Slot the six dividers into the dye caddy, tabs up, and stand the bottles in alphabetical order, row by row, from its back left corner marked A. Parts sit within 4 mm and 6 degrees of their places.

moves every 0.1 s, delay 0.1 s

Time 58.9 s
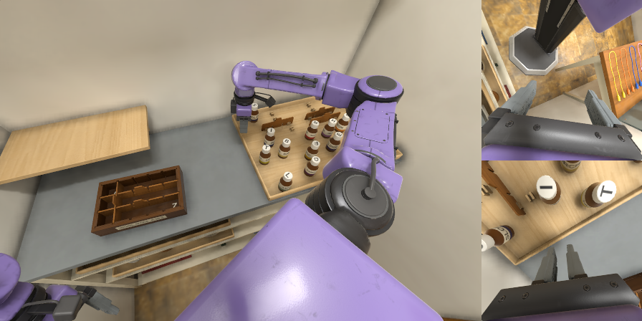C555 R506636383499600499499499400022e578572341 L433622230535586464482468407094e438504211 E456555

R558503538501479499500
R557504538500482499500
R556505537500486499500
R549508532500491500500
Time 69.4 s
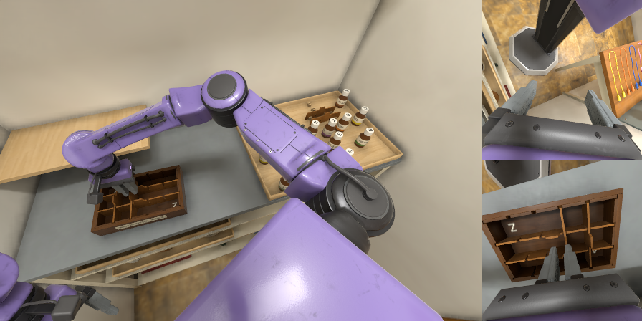C555 R415639318499600500404499472015e494565333 L434622230535586464482468407094e438504211 E456555

R561482532499490499507e560487533
R564489533499487499500e564494530
R565493534500484499500e566499525
R565495534500482499500e568503520
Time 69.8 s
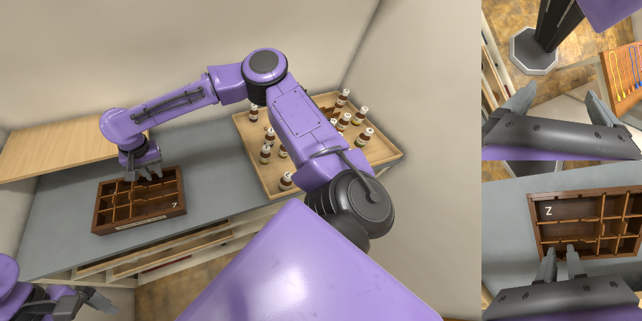C555 R433633327498600500407498462022e514559344 L433622230535586464482468407094e438504210 E456555

R565497534500481499500e567505514
R565498534500481499500e568508509
R565499534500481499500e567509503
R565499534500482499500e567512498
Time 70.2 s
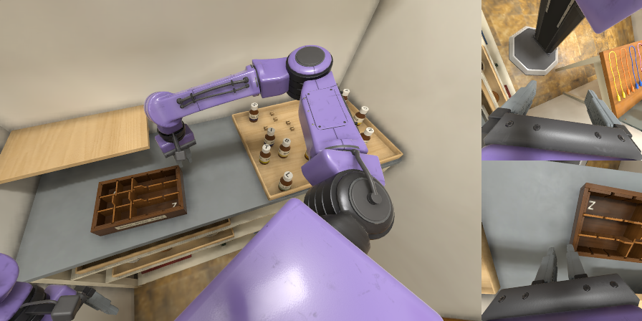C555 R457631341498600500419498441022e537561350 L433622230535586464482468407094e438504210 E456555

R566500534500482498500e565515493
R566500534500481498500
R566501534500481499500
R565501534500481499500
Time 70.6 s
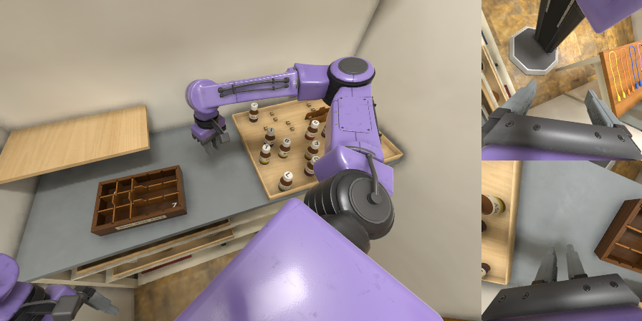C555 R479631352499600500434499425022e561565348 L433622230535586464482468407094e438504210 E456555

R565501534500482499500
R565501534500481499500
R565501534500481499500
R565500535500481499500
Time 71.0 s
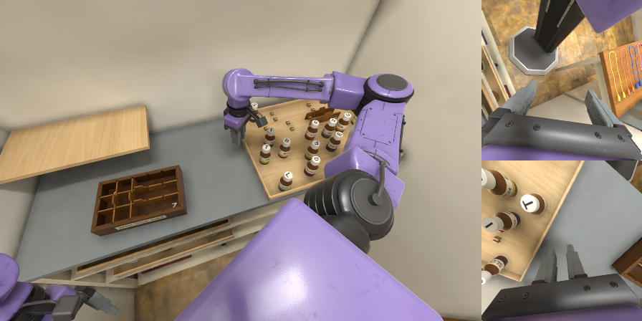C555 R501631364499600499452499412022e580570340 L433622230535586464482468407094e438504210 E456555

R566500535500482499500
R566501535500482499500
R566501534500481499500
R565501534501481499500
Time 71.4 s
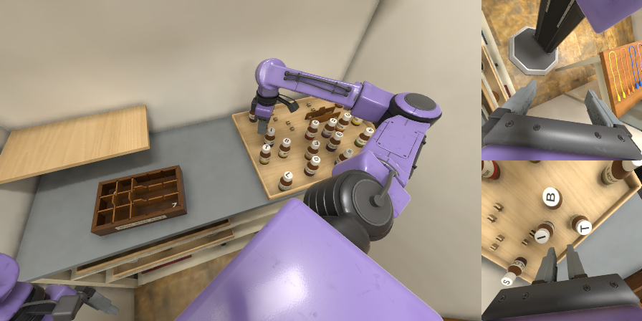C555 R523631376499600499472499404022e592575331 L433622230535586464482468407094e438504210 E456555

R565500534501481499500
R566500535501482499500
R566501535500482499500
R566502535500481499500
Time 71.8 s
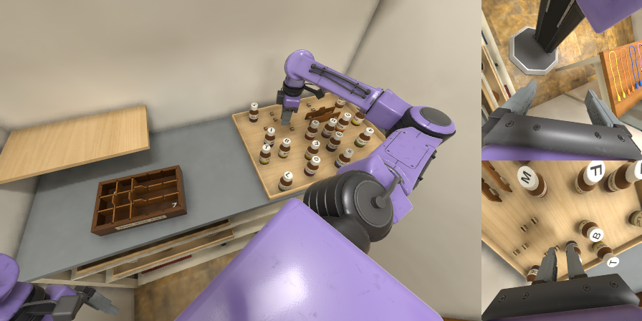C555 R543631386499600500491500400022e598579324 L433622230535586464482468407094e438504210 E456555

R566503534500481500500
R566503534501481500500
R566505534501483499500
R565506534501484499500
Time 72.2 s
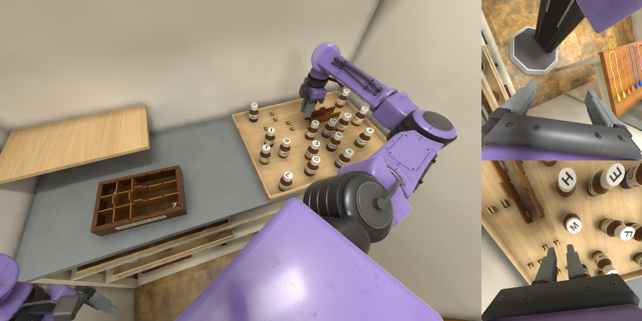C555 R568632400499600499516499401022e599580322 L433622230535586464482468407094e438504210 E456555

R563509533501487499500
R561512532501490499500
R552516527501494499500
R539519520
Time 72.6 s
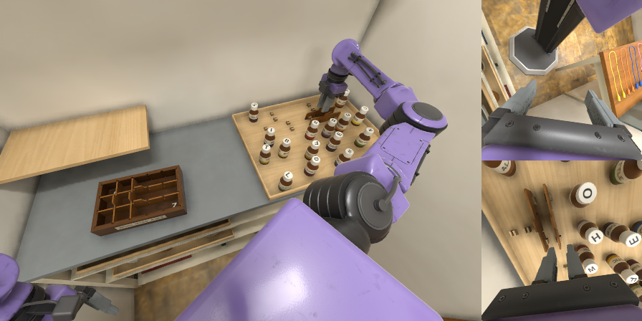C555 R589636411499600499531499405022e596578327 L433622230535586464482468407094e438504210 E456555

R524518513
R512514507
R505509503
hold
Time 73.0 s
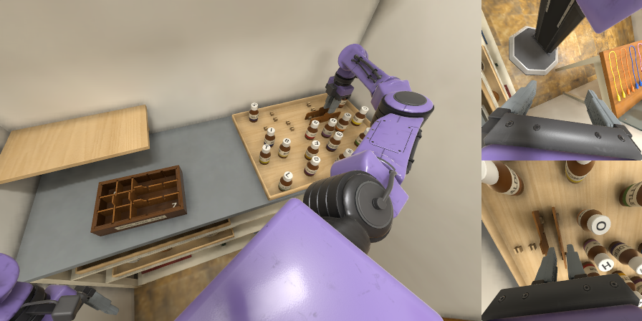C555 R597641415500600499532499405022e590575332 L433622230535586464482468407094e438504210 E456555

R501502500
hold
hold
hold
hold
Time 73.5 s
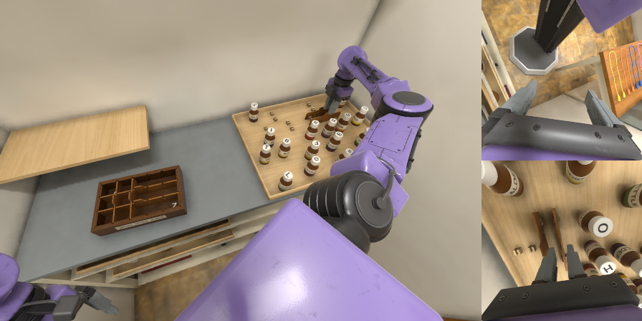C555 R597642415500600500532500405022e590575333 L433622230535586464482468407094e438504210 E456555

hold
R501507501501499500500
R501514501
R501520501
R501520501
R501516500
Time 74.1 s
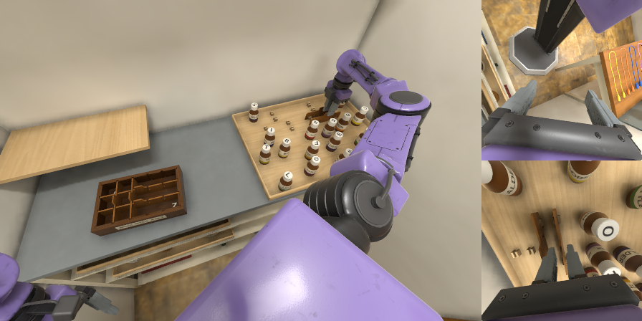C555 R597646416500600500533500406022e589575333 L433622230535586464482468407094e438504211 E456555

R500511500
R500506500
hold
hold
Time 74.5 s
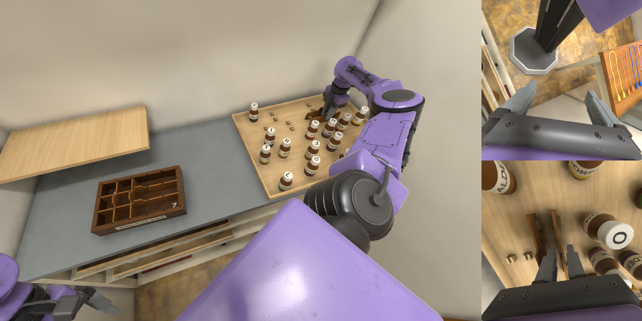C555 R597651416500600500533500406022e588575335 L433622230535586464482468407094e438504210 E456555

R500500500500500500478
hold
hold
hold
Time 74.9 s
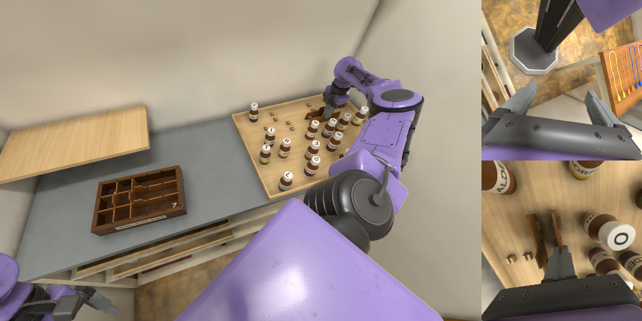C555 R597651416500600500533500406004e588575335 L433622230535586464482468407094e438504210 E456555

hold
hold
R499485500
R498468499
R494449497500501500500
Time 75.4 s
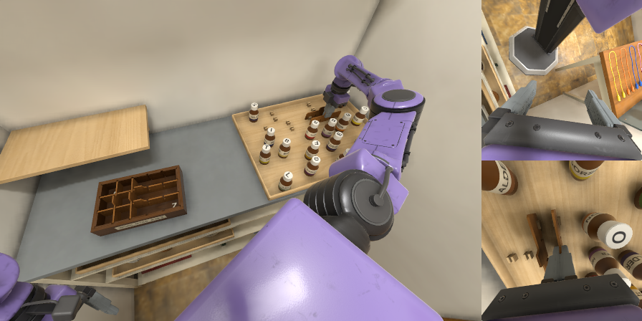C555 R597649416500600500533500406004e588575334 L433622230535586464482468407094e438504210 E456555

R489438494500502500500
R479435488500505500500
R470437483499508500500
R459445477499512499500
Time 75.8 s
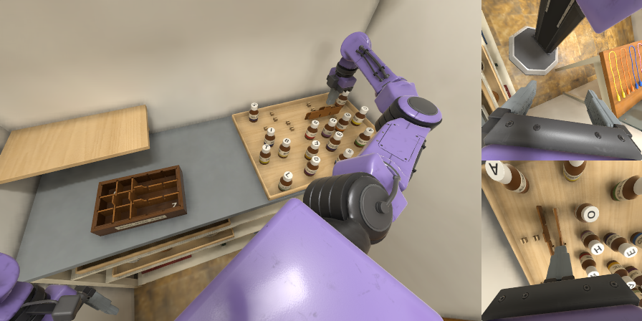C555 R592628413499600501529501404000e593576330 L433622230535586464482468407094e438504211 E456555

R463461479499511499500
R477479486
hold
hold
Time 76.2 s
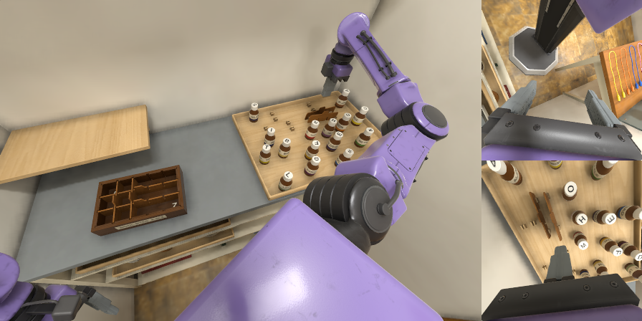C555 R582616407501600501519501402000e597578326 L433622230535586464482468407094e438504211 E456555

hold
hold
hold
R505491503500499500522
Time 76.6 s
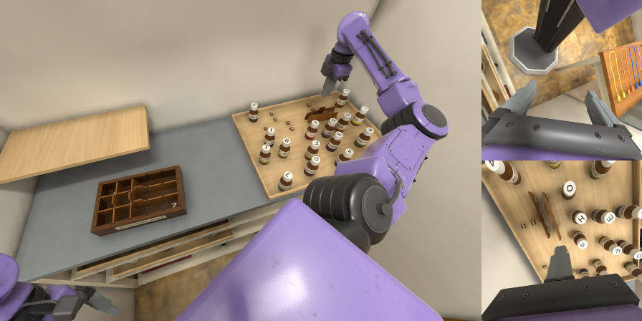C555 R582616407500600500519500402000e596578326 L433622230535586464482468407094e438504210 E456555

R513486508500498500500
R524492515500496500500
R531506519500495500500
R529526517500494500500
